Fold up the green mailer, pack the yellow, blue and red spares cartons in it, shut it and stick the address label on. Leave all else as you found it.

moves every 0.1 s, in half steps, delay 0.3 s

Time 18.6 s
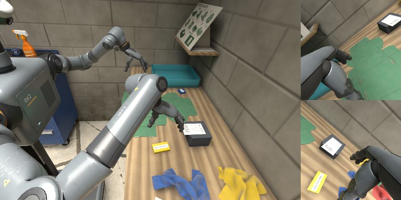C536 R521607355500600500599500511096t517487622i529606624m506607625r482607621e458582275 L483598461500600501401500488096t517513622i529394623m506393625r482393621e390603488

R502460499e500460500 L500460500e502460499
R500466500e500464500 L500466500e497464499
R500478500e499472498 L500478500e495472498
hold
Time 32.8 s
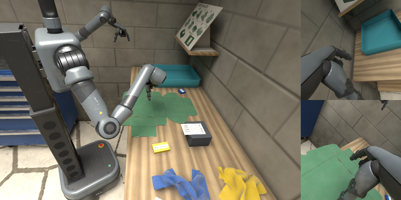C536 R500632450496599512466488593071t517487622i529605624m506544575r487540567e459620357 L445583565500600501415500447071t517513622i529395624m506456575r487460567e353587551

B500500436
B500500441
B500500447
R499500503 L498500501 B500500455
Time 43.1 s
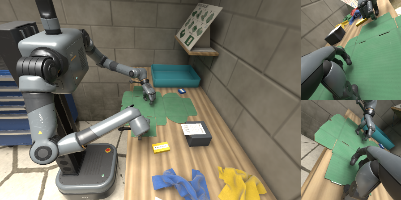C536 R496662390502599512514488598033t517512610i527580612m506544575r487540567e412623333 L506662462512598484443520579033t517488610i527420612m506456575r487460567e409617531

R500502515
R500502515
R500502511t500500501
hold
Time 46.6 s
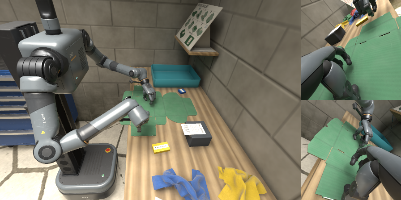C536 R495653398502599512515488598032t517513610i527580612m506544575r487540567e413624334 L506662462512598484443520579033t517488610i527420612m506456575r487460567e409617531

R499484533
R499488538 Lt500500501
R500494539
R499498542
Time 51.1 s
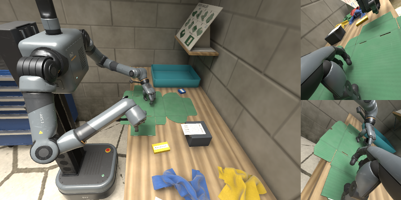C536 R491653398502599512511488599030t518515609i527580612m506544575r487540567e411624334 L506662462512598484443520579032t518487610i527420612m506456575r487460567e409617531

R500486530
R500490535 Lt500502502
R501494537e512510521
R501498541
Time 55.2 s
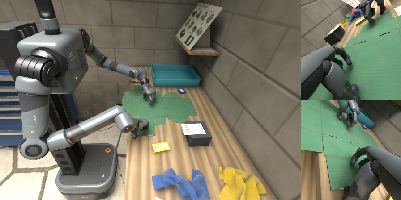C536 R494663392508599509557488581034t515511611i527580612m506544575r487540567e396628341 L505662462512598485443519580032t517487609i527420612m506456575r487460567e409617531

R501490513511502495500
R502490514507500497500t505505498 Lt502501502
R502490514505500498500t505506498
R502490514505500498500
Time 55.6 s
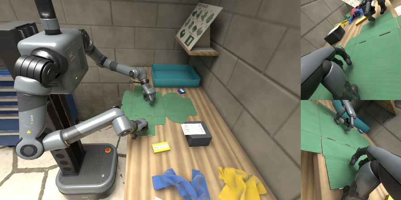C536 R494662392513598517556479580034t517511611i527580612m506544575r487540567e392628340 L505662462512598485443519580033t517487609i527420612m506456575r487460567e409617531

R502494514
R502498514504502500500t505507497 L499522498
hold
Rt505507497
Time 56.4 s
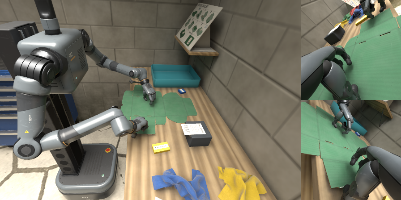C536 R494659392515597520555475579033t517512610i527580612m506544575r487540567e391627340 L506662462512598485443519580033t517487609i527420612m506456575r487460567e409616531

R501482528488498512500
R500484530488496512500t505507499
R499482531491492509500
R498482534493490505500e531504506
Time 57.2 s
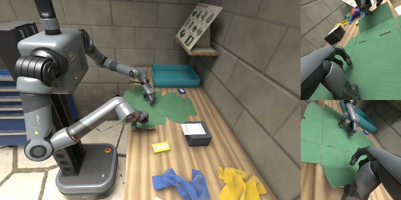C536 R493652397505600506551492586032t516513609i527580612m506544575r487540567e401628339 L506662462512598485443519580033t517487609i527420612m506456575r487460567e409616531

R493496544503484501500t506504502
R494498542503484501500 L498522496
R495494539505484498500t501501502
R496496541507486497500t499500501
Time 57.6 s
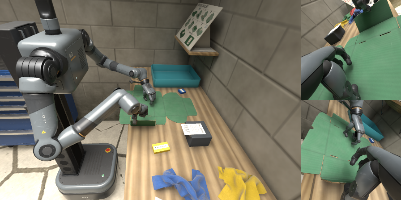C536 R492647404503600505540494591030t518515608i527580612m506544575r487540567e409628339 L506662462512598485443519580032t517487609i527420612m506456575r487460567e409616531

R498500545508490499500t498500501
R500502539506494499500t498500500
R502500499t498500500e493502503
R506494458t498500499
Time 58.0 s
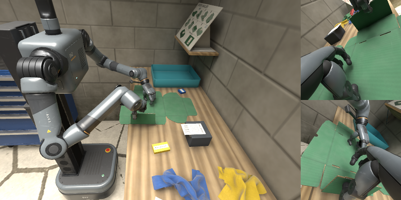C536 R490646414503599510528490595030t521515611i527580612m506544575r487540567e413628341 L506662462512598485443519580032t518487609i527420612m506456575r487460567e409617531

R504472446t498500499
R504456455 Lt501501503
R505470476t499500499
R506490493t499499500
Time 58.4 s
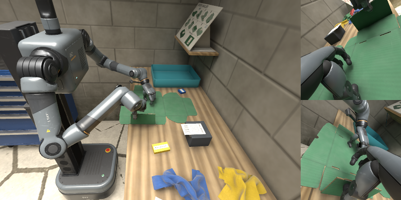C536 R490645412504599512526488596031t518514611i527580612m506544575r487540567e412628341 L506662462512598485443519580032t518487609i527420612m506456575r487460567e409616531

Rt500499500
Rt500499500
hold
hold
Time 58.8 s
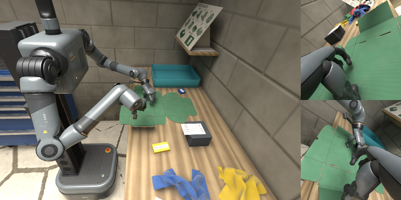C536 R490639407504599512526488596032t517513610i527580612m506544575r487540567e413626338 L506662462512598485443519580033t518487609i527420612m506456575r487460567e410616531

R504504500 Lt501500502
R505504502 L497522497
R505502502
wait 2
R514502531502504499500 L499498503
R525504561504510498500 L497476512497498499500
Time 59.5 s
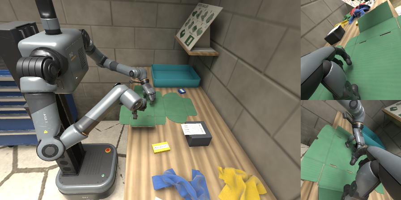C536 R490639407504599512526488596032t517513610i527580612m506544575r487540567e413626338 L506662462512598485443519580032t517487609i527420612m506456575r487460567e409616531

R529504575504512498500 L480456539500496500500t500501501
R522502575504512498500e526514548 L458450564503494503500t499500499e450468540
R520500574505514498500e523514551 L445456574504494505500
R522502574505514498500e522512549 L443462578504494505500
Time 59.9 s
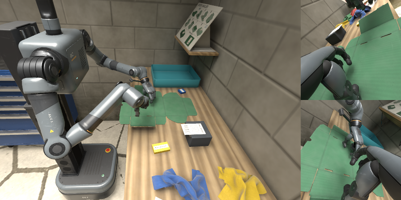C536 R494640416504599513531486594032t517513610i527580612m506544575r487540567e416628341 L505659464512598484442519579033t518487611i527420612m506456575r487460567e409616532

R525504572505512496500e522508549 L450472585506494504500
R527504571505512496500 L462482591504494505500
R524512570504512498500 L475500596
R520524565504512498500 L486516602502500504500
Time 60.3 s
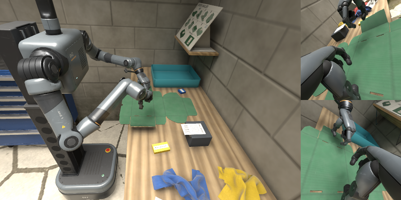C536 R499640432507599516540483590032t517513610i527580612m506544575r487540567e422630352 L493650481510599488437515577033t517487610i527420612m506456575r487460567e396607542

R516546546504510498500 L493524604
R509566525e489504505 L495530598
R504576509501502497500e486504493 L497548582
R500576500 L500562559502500499500
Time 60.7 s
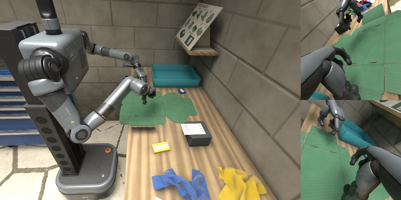C536 R504644447509598518547480586032t517513610i527580612m506544575r487540567e426631363 L489651504508599490435513575033t517487610i527420612m506456575r487460567e385597547

R499556498 L500546530
R500534500 L500522509
R500526500 L500508500500500500500
R498524501 L497506499
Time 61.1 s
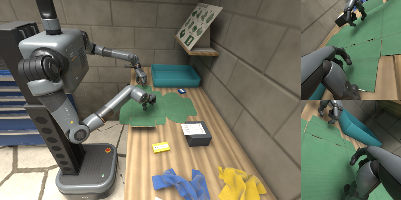C536 R505660449510598518548480585032t517513610i527580612m506544575r487540567e424632363 L488662519508599491436512576033t517487610i527420612m506456575r487460567e384598547

R500524500 L500506500
R500524500501500502500t501498502
Rt501498503
Rt501497503
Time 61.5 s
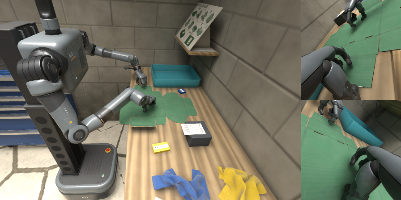C536 R505663449511598518548479585031t516514608i527580612m506544575r487540567e423632363 L487663520508599491436512576033t517487610i527420612m506456575r487460567e384599546

Rt501497504
hold
Rt501496504 L505502502
R500524500
hold
Rt501496504 L504502500
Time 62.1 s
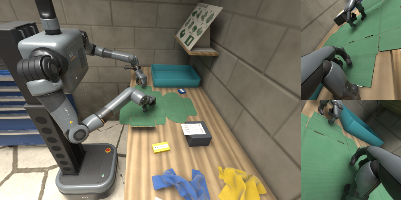C536 R505662449510598517548480585031t517514609i527580612m506544575r487540567e424632363 L487664520508599491436512576033t517487610i527420612m506456575r487460567e384599546

hold
Rt502496504
R499526498 L504504500
L504506500
L503508501
Rt501495504
hold
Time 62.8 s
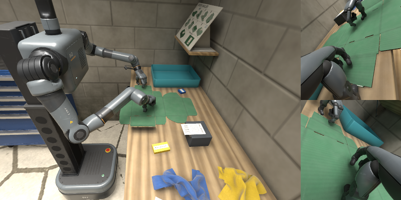C536 R505662449510598517548480585032t517513610i527580612m506544575r487540567e424632363 L488664520508599491436512576033t517487610i527420612m506456575r487460567e385599546

hold
Rt501494503 L503506497t500501501
L503506492
L503506488t500501501
Rt502494503 L502506486
L504506485
L503506483
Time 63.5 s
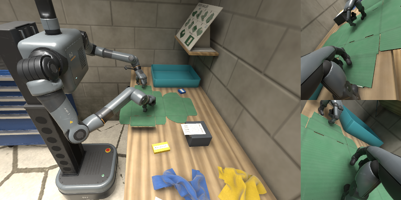C536 R505662449511598517548480585032t517513610i527580612m506544575r487540567e424632363 L488664519508599491436512576033t517488610i527420612m506456575r487460567e385599546

L503504483492500497500t503497500
L503500488488500492500t505496500
Rt502494504 L501498488487498490500t506495499
R498526496 L503496488488498492500t506494498
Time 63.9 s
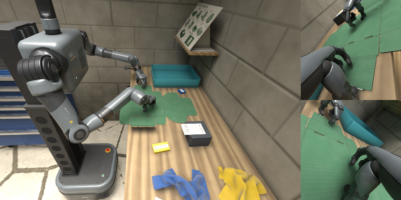C536 R505662449511598517548480586032t517513610i527580612m506544575r487540567e424632363 L488663518508599492436511576036t514491611i527420612m506456575r487460567e385599546

L502494486489500494500t507493498
L503492488493500494500t506494498
Rt502495503 L503492488494498496500t506493497
R499528498 L503492488495498498500t506493497
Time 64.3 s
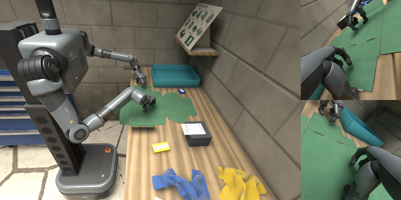C536 R505662449511598517548480586033t517512610i527580612m506544575r487540567e424632363 L488662518513598485437520575036t515490612i527420612m506456575r487460567e382601545

Rt502496503 L503494488495500498500t506493497
Lt506493497
hold
Rt503497503 Lt506493497
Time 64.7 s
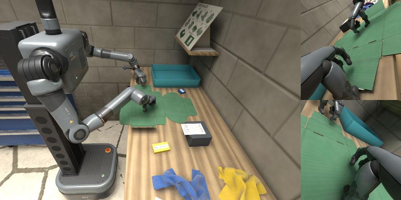C536 R505662449511598517548480586034t517511610i527580612m506544575r487540567e424632363 L488660518517597482437524574034t516489611i527420612m506456575r487460567e381601544

L504502485498498501500
L504494479503498507500
L503488472509498511500t505493498
Rt503498503 L503484472512502512500
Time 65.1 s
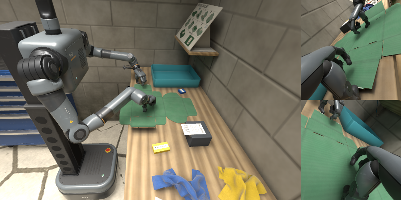C536 R505662449511598517548480586034t517511610i527580612m506544575r487540567e424632363 L488660518517597481438525574034t517488610i527420612m506456575r487460567e381602544

L502484471511504510500
L502486471509506509500t505494499
R498526501 L501484469506508508500
L499484463502512505500
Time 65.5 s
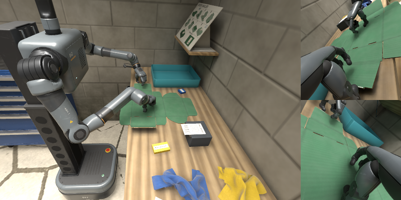C536 R505662449511598517548480586033t517512610i527580612m506544575r487540567e424632363 L488657516511599488437516576033t517487609i527420612m506456575r487460567e383598547

Rt503499503 L499484459500516504500t506494500
L498486455499516503500
L496492456498516501500
L495498454496518502500t505495501
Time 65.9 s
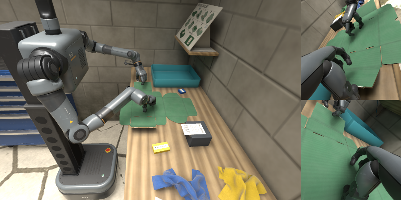C536 R505662449511598517548480586033t517512610i527580612m506544575r487540567e424632363 L487652512505600495443507582032t517487609i527420612m506456575r487460567e387594549

L496502456496518502500
Rt502499503 L496506456494516501500t504497502
L496508456490514498500t503500503
L496510456490510498500t501503503
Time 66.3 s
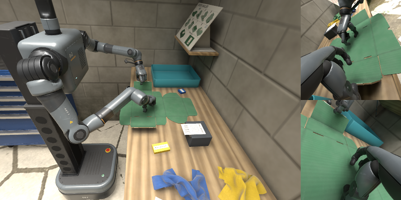C536 R505662448511598517548480585033t518512610i527580612m506544575r487540567e424632363 L487647504504600495454506589030t518485608i527420612m506456575r487460567e392593550

L499510463493506499500t500505503
L499506503496502500500t500507503
L497498543t500507502
L496478556t499508502
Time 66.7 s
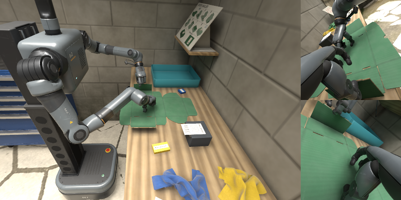C536 R505662448510598517548480585032t518513610i527580612m506544575r487540567e424632363 L486646494504599491464510593026t520480609i527420612m506456575r487460567e395596549

L496464545
Rt501498503 L501472526t499504500
L504490509t499500499
Lt499498498
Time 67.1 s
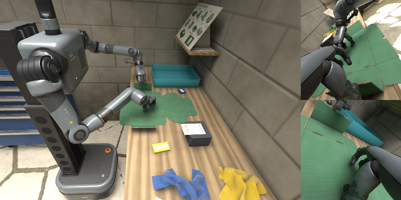C536 R505662448510598517548480585032t518513610i527580612m506544575r487540567e424632363 L486645498504599489465512593030t519485611i527420612m506456575r487460567e393594549

R498526501
hold
Rt501499502 L504502500t499499500
Lt503497501i500497501m500500501
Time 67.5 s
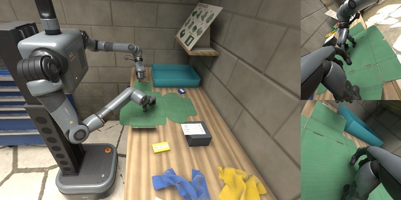C536 R505662449510598517548480585033t517512610i527580612m506544575r487540567e424632363 L485640502504599489465512593034t518489611i527420612m506456575r487460567e392593550

Lt526483504i502482504m500500515r500501506
Lt547462496i504459500m500471544r500491533
Lt547441480i505450489m500419542r497450551
Lt521433465i504460481m500400511r492407529
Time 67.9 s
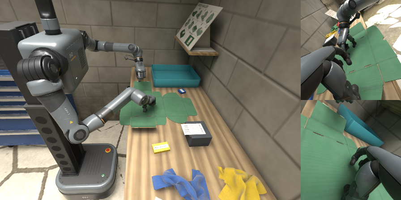C536 R505662449510598517548480585032t517513610i527580612m506544575r487540567e424632363 L485640502504599489465512593033t518487611i527419612m506456575r487460567e392593550

Lt495447468i502483488m500427484r492409494
Li501493493m500471483
Lt493493496i500499499m500495495
Lt494502505i499506507m500523514r501505504
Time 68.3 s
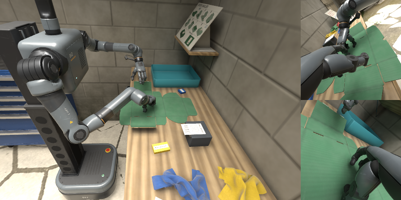C536 R505662449510598517548480585032t517513610i527580612m506544575r487540567e424632363 L485640502504599489465512593038t576428594i532366604m506382624r484410621e392593550

L502504504t491510513i498514513m500578512r505553522
Lt482515515i497525518m500601472r509595498
L503502501t477515512i498519513m500574445r507588456
Lt484511506m500527452r503547443
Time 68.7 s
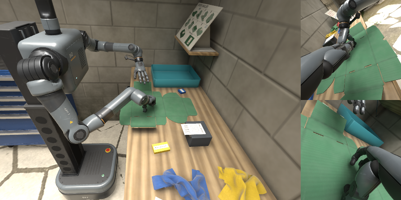C536 R505662449510598517548480585032t517513610i527580612m506544575r487540567e424632363 L486640502504599489465512593025t563402578i533361601m506360613r479360601e392593550

Lt491505500i499507504m500503480
Rt502499503 Lt497504501m500500493
Lt498503501m500499495r500499494
R501510502 L497504497501502502500t499502501m500499496
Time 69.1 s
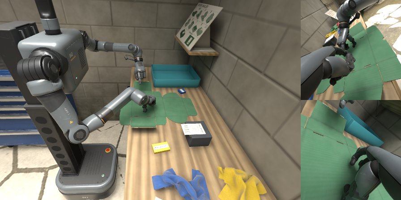C536 R505662449510598517548480585032t517513610i527580612m506544575r487540567e424632363 L485640502504599489465512593000t539419594i530385618m506461574r487463574e392593550

R505484502 L485508487504508505500
R519462489501504502500 L476510480508510508500
R539450465496510502500t500500499 L471508478509510509500
R552456444493514505500t498501498 L467510475509512509500
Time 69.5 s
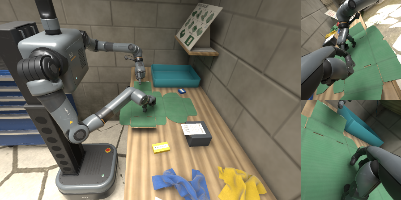C536 R505662449510598517548481586032t517513610i527580612m506544575r487540567e424632363 L485640502504599489465512593000t536423595i530390621m506460565r487463560e391592550

R562468433492518508500 L466514473508510508500
R566476431491520509500t499500499 L467518475505508507500e495488504
R568478431488520507500 L466520482504506505500e488490503
R569478432488520507500 L464524483
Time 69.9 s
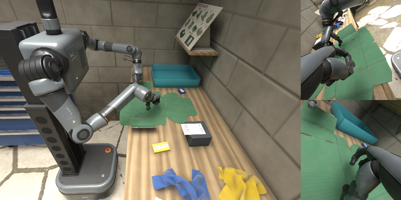C536 R513653442508599514554484583033t518512611i527580612m506544575r487540567e429630362 L478642498497600495472504596000t536423594i530390621m506460565r487462559e392591551

R570480436491518509500 L464526483
R579484446492516508500 L467526484
R589492459492514508500 L468526486
R594500476494510507500 L469530485
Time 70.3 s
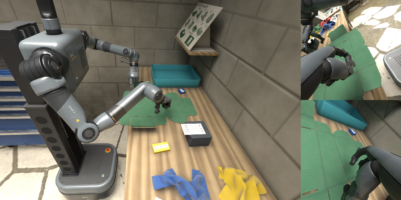C536 R528648426503600505567494574032t517513610i527580612m506544575r487540567e439626360 L471647493494600498477500597000t536423594i530390621m506460565r487462559e390589551

R599504491497508503500 L472532486
R601506495499506503500 L475532487
R597506497499504503500 L478534486
R577506496499504503500 L485532487
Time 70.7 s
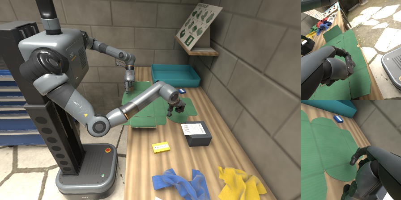C536 R546646417497600500574502567032t517513610i527580612m506544575r487540567e453616362 L464652490494600498477500597000t536423594i530390621m506460565r487462559e384589551

R539502498 L493526494
R508500499 L497520497
L499518498
L500514500
